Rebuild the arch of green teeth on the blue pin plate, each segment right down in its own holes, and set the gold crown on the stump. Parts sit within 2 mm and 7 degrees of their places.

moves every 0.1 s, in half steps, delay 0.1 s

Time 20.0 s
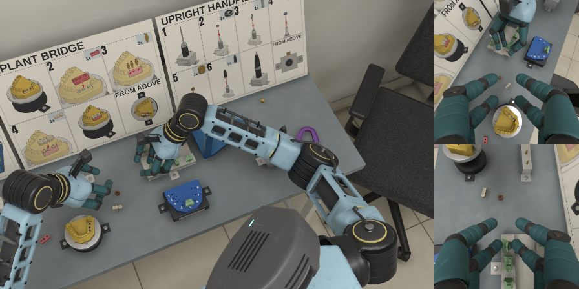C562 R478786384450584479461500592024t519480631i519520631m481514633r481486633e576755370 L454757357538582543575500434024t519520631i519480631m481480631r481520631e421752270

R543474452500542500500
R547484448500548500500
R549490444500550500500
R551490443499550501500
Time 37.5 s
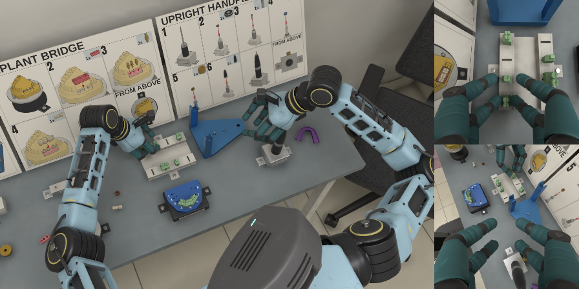C562 R542755396443582501503500600025t519480631i519520631m481520631r481480631e633743360 L477795403543588519541500409025t519520631i519480631m481485633r481513633e449752316

L503430494500498500500
L512428486500488500500
L522440477500476500500
L534462463500464500500e469520466
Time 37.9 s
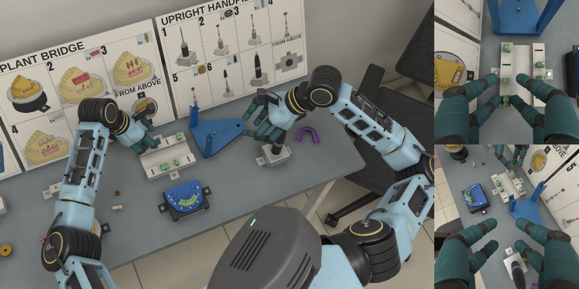C562 R542755396443582501503500600025t519480631i519520631m481520631r481480631e633743360 L478786403542588521543500410025t519520631i519480631m481485633r481513633e447750316

L543476455500454500500
L547486451499450499500
L550492448500448497500
L550494448500448497500
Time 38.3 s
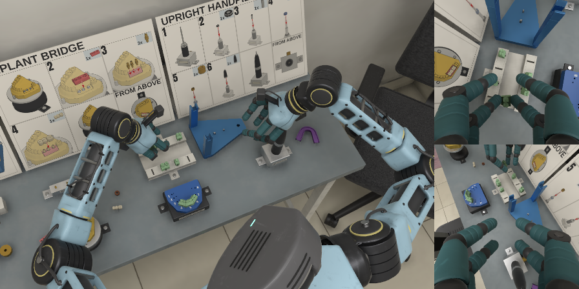C562 R542755396443582501503500600025t519480631i519520631m481520631r481480631e633743360 L484782397536588530563501422025t519520631i519480631m481485633r481513633e443753311

L550494448500448497500
L550494448499446499500
L550494448499446499500
L550494448500446500500
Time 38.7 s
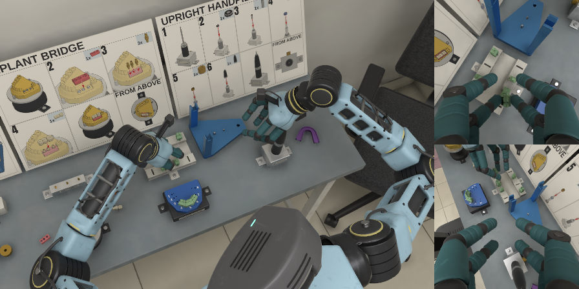C562 R542755396443582501503500600025t519480631i519520631m481520631r481480631e633743360 L491781390527588539582500443025t519520631i519480631m481485633r481513633e441758306

L550494448500446500500
L550494448500446500500
L550494448500446500500
L549494447500446500500
